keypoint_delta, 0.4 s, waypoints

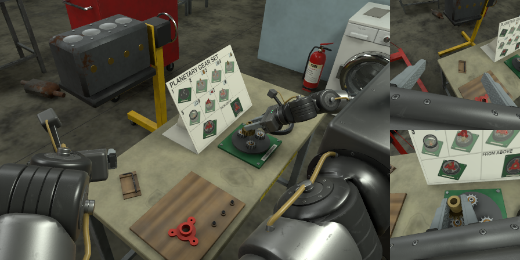R 210 699 868, -71 61 35, 45 1 89, 24. L -222 418 414, -25 56 79, 97 8 24, 110. Base. Camera 821, 1 64 77, 100 -1 0

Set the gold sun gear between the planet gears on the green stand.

R521514518512501528493500485 L500500499 B500500500
